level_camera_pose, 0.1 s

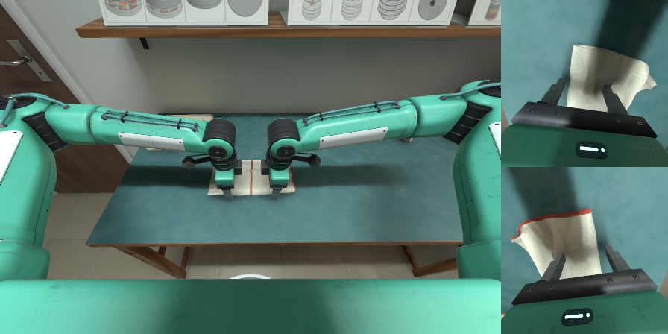R 74 479 326, -1 100 7, 3 7 -100, 79. L -69 478 323, 1 100 7, -3 -7 100, 76. Base. Head 0 50. Camera 1284, 0 77 64, 100 0 0
R519620332499600507503507400079 L483620331501600507497493600076 B500500500 E500500

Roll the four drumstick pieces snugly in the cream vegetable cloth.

R519620331499600506503506400079 L483620331501600505497495600076 E500499
